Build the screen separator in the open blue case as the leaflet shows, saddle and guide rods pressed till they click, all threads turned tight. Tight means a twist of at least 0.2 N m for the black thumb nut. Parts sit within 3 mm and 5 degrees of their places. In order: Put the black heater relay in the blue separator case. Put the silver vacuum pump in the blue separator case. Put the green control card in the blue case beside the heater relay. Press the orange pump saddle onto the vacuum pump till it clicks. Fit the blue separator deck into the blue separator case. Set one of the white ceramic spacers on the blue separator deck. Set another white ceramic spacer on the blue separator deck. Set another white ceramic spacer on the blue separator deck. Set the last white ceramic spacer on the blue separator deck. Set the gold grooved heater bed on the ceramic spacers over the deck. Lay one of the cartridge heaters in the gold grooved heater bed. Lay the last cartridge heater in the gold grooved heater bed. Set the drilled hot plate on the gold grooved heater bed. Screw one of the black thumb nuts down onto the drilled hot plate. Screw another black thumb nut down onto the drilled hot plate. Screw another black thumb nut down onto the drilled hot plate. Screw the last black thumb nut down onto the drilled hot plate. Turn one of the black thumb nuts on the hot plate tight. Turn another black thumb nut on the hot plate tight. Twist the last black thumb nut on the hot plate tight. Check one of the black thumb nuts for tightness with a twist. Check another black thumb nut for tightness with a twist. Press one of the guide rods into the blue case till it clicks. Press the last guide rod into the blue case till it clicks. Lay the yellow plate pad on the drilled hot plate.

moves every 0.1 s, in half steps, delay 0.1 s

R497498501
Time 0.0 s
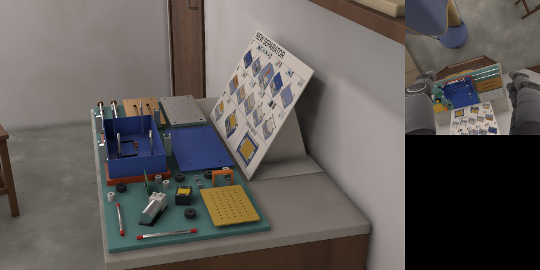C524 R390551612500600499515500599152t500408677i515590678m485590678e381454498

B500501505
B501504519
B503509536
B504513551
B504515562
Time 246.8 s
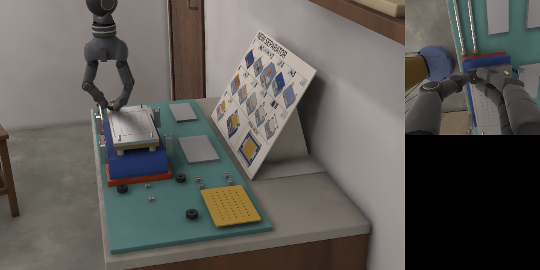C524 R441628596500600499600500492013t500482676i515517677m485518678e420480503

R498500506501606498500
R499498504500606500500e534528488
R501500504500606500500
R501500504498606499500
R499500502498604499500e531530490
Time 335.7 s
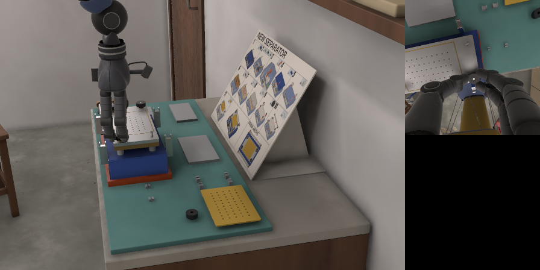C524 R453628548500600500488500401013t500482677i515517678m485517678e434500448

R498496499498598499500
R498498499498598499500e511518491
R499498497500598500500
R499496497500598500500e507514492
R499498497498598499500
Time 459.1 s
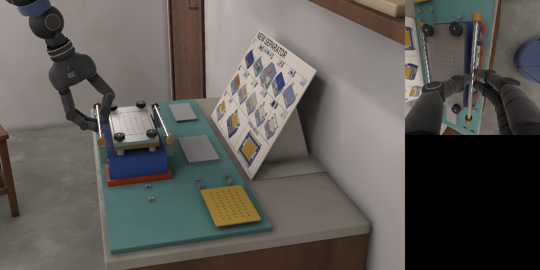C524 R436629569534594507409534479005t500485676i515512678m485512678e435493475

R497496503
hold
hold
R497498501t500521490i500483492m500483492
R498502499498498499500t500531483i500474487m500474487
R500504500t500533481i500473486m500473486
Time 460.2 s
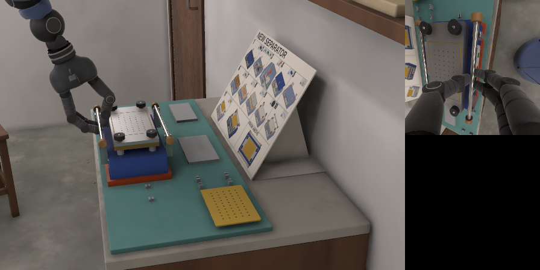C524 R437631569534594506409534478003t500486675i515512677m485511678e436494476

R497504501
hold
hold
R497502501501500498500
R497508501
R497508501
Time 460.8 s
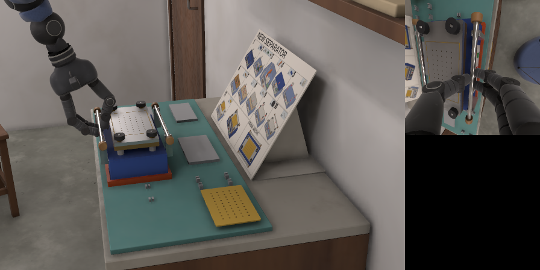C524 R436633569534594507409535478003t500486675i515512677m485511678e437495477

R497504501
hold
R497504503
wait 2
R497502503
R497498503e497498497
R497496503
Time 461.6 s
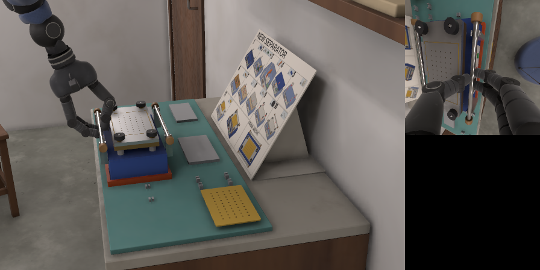C524 R437634569535594507409535478003t500486675i515512677m485511677e437496477

R496494505
hold
hold
R497496501
hold
hold
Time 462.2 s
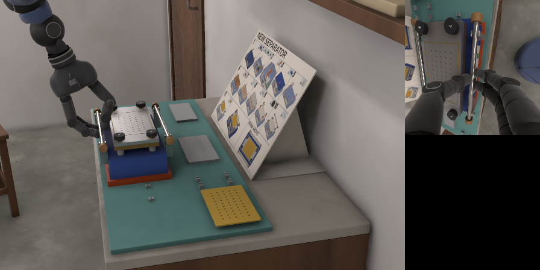C524 R437633569534594507409535478003t500486675i515512677m485511677e436495477

hold
R497498501
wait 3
Rt500523489i500480491m500480491
Rt500507497i500494498m500494498
Rt500499500i500501500m500501500
Rt500498500i500502500m500502500
hold
hold
Rt500499500
hold
hold
R493480502t500497500i500502500m500502500
R487462502t500496500
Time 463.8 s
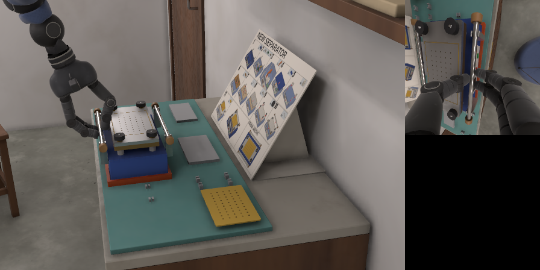C524 R436633569534594507409535478008t500483676i515514678m485514678e436495477

R488452498499500502500t500498500
R497454490t500497500i500505500m500506500
R523464476499500504500t500489501i500513500m500514500e487498440
R547478463498500506500t500481501i500521500m500522500e498514425
R561486458497500508500t500474501i500527500m500526500e507526420
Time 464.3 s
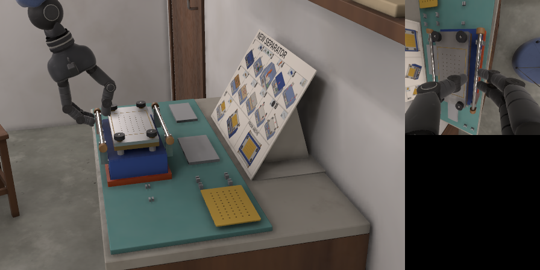C524 R438623565532594506408533477025t500475676i515523678m485523678e431491468

R564486454497500508500t500472500i500529500m500528500e506528422
R564486454497500508500t500472500i500528500m500528500e502526427
R562486456497500508500i500520500e499524434
R562488456497502508500e501526441
R564488456498502506500e500526445
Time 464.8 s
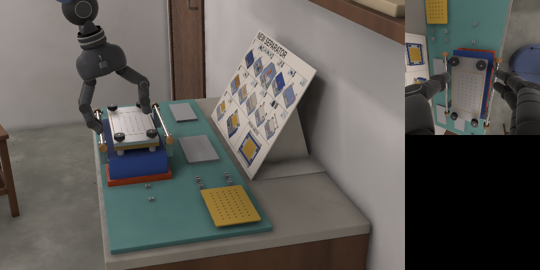C524 R455620553525597505406525477100t500438677i515560678m485560678e432497449

R566494457498502506500e502526452
R564498454497500508500e504524459
R564504456498500506500e506526464
R561510458498500506500e507526468
R559516459498502506500e510528476
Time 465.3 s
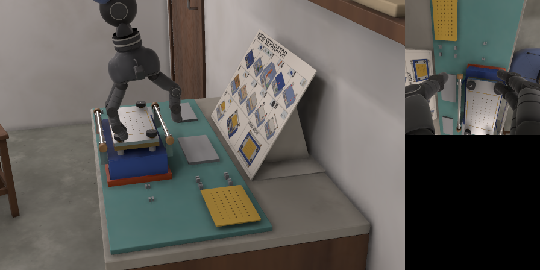C524 R473620541518598504404518477104t500436677i515562678m485562678e432503437

R556518460498502506500e512526479
R554524461498500506500
R554528461498500506500
R553532463499500504500
R550534464499502504500
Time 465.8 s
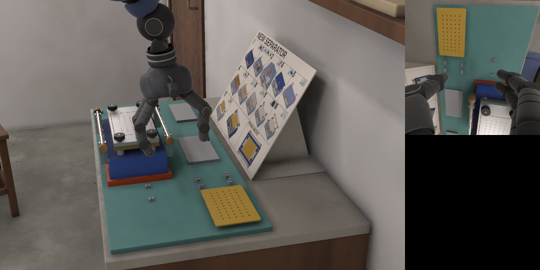C524 R488627530511599502403511477104t500436677i515562678m485562678e435510432

R550534464499502504500
R550536464497500503500e517524500
R550536464497500503500e518524504
R550534464498500506500e518526502
R550534464498500506500
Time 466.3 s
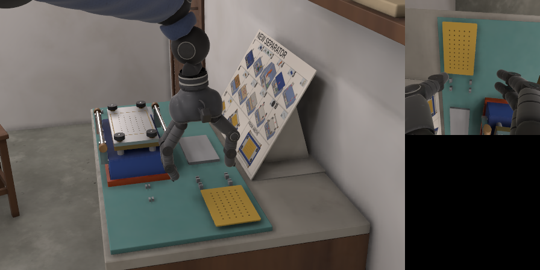C524 R502637520506600501403506478104t500436677i515562678m485562678e439517431

R550534464499502504500e527546496
R547534468499502504500e529558489
R540532469499500504500e525550494
R525528481
R509522493
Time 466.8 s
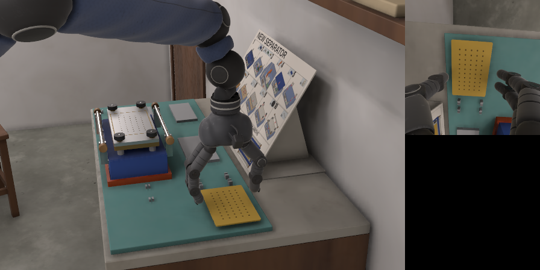C524 R514646511500600500403500478104t500436677i515562678m485562678e445527431

R500510500
hold
hold
R497506501
R497514501
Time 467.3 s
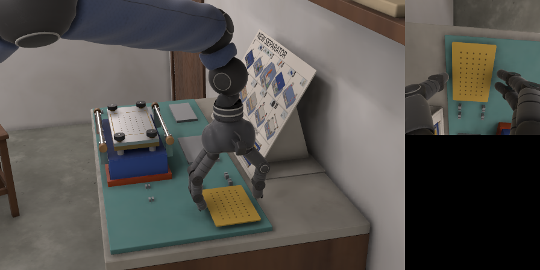C524 R515649511501600500403501478104t500436677i515562678m485562678e446529431

R497518501499502502500
R497514503
R499508504500500500500
hold
R497500501
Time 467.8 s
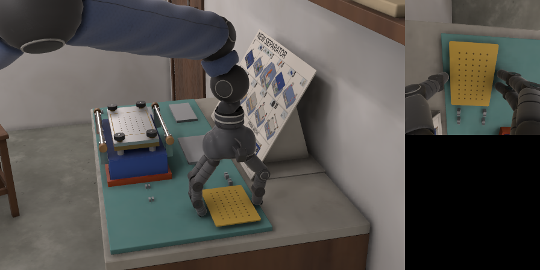C524 R515653511500600500402500478104t500436677i515563678m485563678e448532431

Rt500507500i500496500m500496500
Rt500508500i500495500m500495500
Ri500495500
Rt500500499i500494500m500495500
Rt500499500m500494500
Ri500494500
Rm500494500
Rt500501500i500494500m500494500
Ri500494501
Rm500494501
Ri500494501m500494501
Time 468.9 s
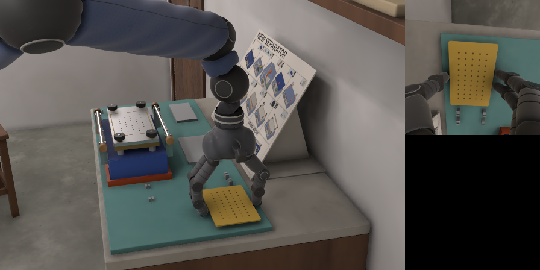C524 R515653511499600500402499478098t500437676i515559678m485557677e448532431

Rm500494500
Rm500495500
Rm500495500
Rm500500501
Rt500502500i500499500m500499500
Rt500506500i500497500m500497500
Rt500509500i500495500m500494500
Rt500509500i500494500m500493500
Ri500493500m500491500
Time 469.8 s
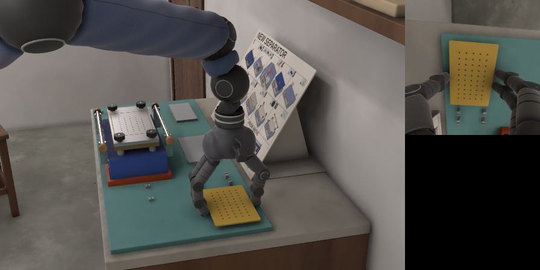C524 R515653511499600500402499478093t500440676i515557678m485554678e448532432

Ri500493500
Rt500507500m500492500
hold
R499496502
R499482502
R496464505m500490500
R481444517
R467434533e488466511
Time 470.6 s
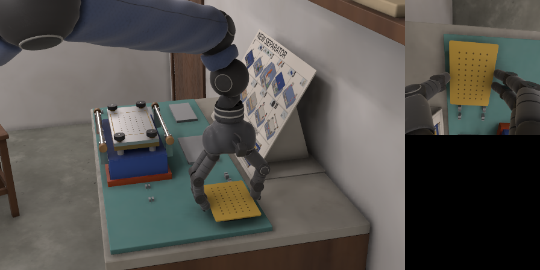C524 R514648511500600500402500478091t500440676i515555678m485554678e447530431

R455426550e487458521
R446422560
R437428567
R433436570499500502500
R432450576e498470537
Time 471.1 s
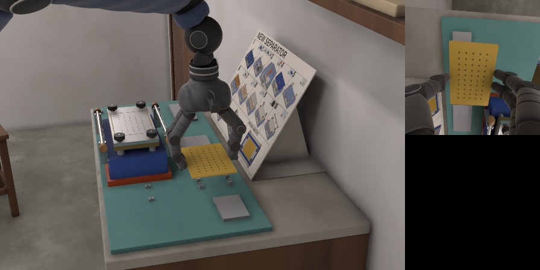C524 R501630525501600500402501478091t500440676i515555678m485553678e443520435

R429464577e501476539
R426478578e507484541
R425486578e509490541
R424492580e512494546
R426496580501498503500e513496549
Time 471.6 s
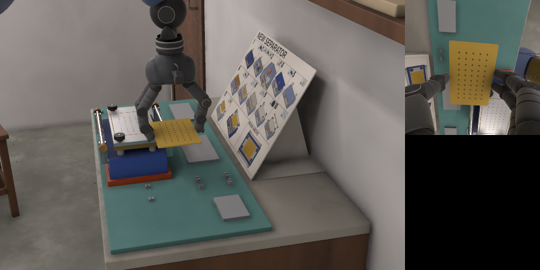C524 R483624545501600499402500478091t500440676i515555678m485553678e443513445

R426498580e515496554
R426498580e515496556
R429496577e513498555
R433498572499500502500e511498555
R444498559
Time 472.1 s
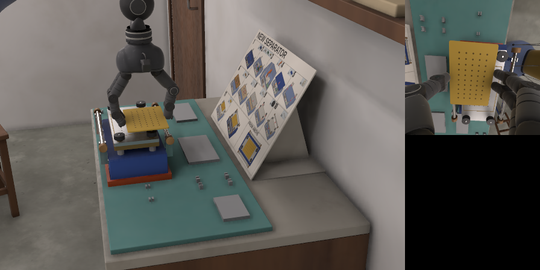C524 R464624565500600499403500477091t500440676i515555678m485553678e445510460

R457498546
R471504528
R484508516
hold
R497500503502500501500
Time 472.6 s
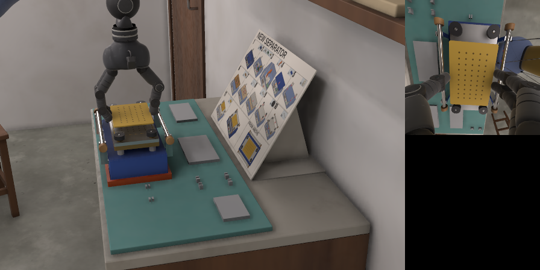C524 R456625574499600499403499478091t500440676i515555678m485553678e447510469

hold
hold
hold
R497502501500498500500
R497506501502496501500
R497510501
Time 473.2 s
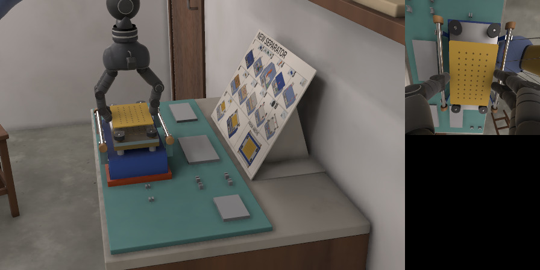C524 R456625574499600499403499477091t500440676i515555678m485553678e448510469

R497510501
R495508502
R495506502
R497506501
R497506501
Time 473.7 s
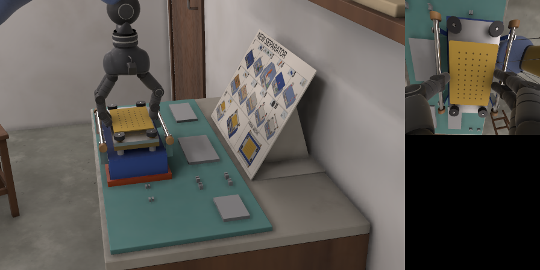C524 R456628574498600500403499476091t500440676i515555678m485553678e449512469

hold
hold
R497498501
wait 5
Rt500505500i500498500m500495500
Rt500501500i500499500m500499500
Rt500499500i500501500m500501500
Rt500497500i500503500m500503500
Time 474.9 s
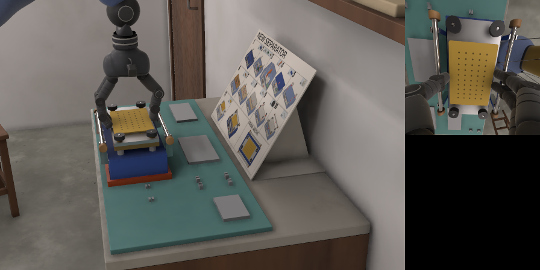C524 R456629574499600500403499476093t500439676i515555678m485554678e449513468

Rt500497500i500504500m500504500
Rt500495500i500507500m500508500
hold
Rt500499500
Rt500502501
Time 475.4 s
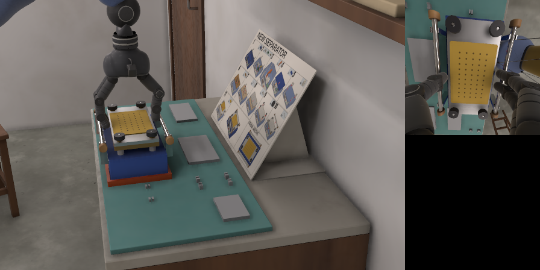C524 R456629574498600500403499476105t500434676i515561678m485561678e449513468

hold
Rt500502500
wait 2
R497484503
R497468503
R497452501
R494444500t500496500i500505500m500504500
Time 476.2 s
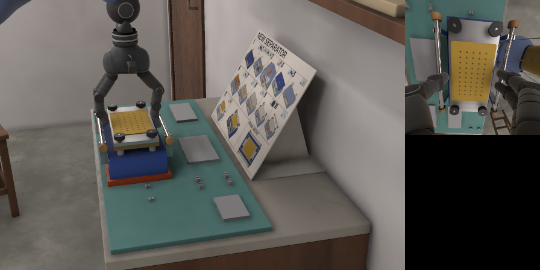C524 R456626574499600500403499476103t500437676i515562678m485562678e448511468

R480442497t500487500i500513500m500513500
R462446493499500497500t500486500i500514500m500514500e472466488
R455458491e463454491
R454468493499500497500e458448494
R464478494e470464496
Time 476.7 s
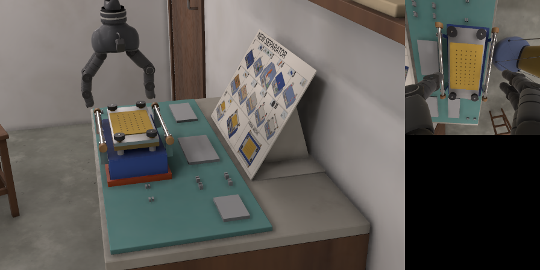C524 R450613573500600500403500476129t500424676i515575678m485575678e441502466

R474486495e485484495
R488492498e495498496
Re501502498
hold
hold
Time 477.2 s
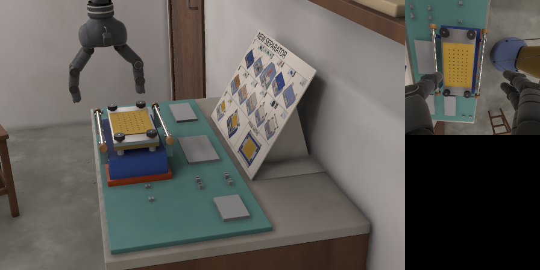C524 R444610571500600500403500476131t500422676i515576678m485576678e436497465

hold
hold
hold
hold
hold
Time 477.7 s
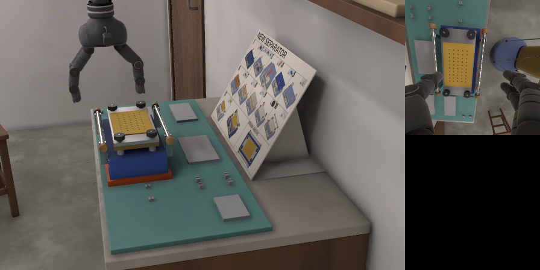C524 R444610571500600500403500476131t500422676i515576678m485576678e436497465

hold
hold
hold
hold
hold
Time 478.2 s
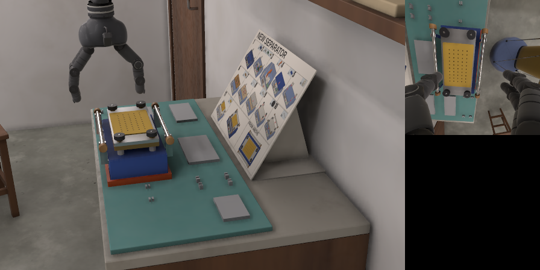C524 R444610571500600500403500476131t500422676i515576678m485576678e436497465

done
